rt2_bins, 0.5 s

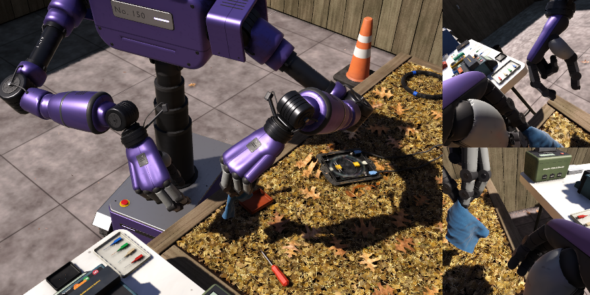R 505 338 745, -41 31 -86, 80 57 -18, 57, tips 26 40 218, 41 123 219, 11 124 219, -17 70 116, -37 69 104. L 496 552 853, -8 -11 -99, -83 55 1, 0, tips 26 -69 218, 42 -89 220, 11 -91 220, -18 -76 98, -39 -73 89. Camera 1665 1085 2066, -69 -35 -63, -45 89 0

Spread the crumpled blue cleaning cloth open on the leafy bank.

0 138 140 127 163 156 126 168 128 128 128 128 128 128 128 128 128 128 128 128 128 128 128 132 111 128 129 128 64 255 128 128 128 128 128 128 128 128 128 128 128 128 128 128 128
